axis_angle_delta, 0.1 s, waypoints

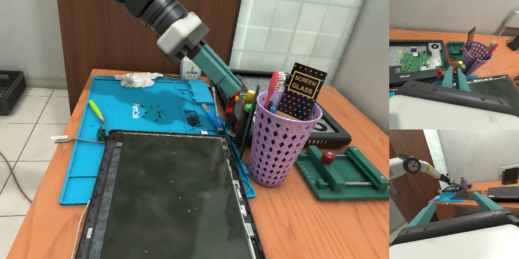R 562 -24 256, 30 95 -7, 95 -30 1, 110. L 803 686 125, 73 33 -60, 41 -91 0, 11. Camera 1041 243 343, -48 69 -54, 77 62 12

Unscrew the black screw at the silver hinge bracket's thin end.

right position: 0.0 0.1 0.0; rotation: 0.39 -0.84 -0.37 0.1
left position: -0.1 0.2 -0.1; rotation: -0.01 0.00 -1.00 11.2; gripper: 0.0
